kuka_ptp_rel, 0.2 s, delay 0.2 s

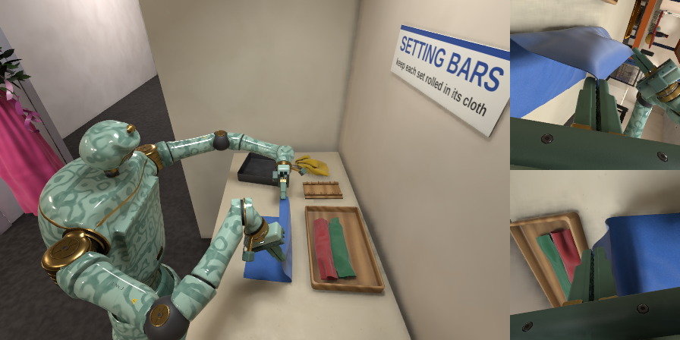R joints 98 29 -74 96 97 -113 13, 630 -128 126, 49 -2 -87, -87 6 -49, 2. L joints 105 33 -107 50 -35 88 -31, 650 150 121, -4 -92 -39, -1 -39 92, 2. Torso joints 227. Base. Camera 614 -609 786, -7 82 -57, 100 5 -5

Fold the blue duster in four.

R: PTP_REL {A1 -0.86, A2 1.32, A3 -1.98, A4 6.33, A5 -3.11, A6 -0.84, A7 5.97}
R: GRIP(0.0)
L: PTP_REL {A1 1.22, A2 3.07, A3 -1.08, A4 6.70, A5 -1.36, A6 -4.31, A7 2.77}
L: GRIP(2.1)
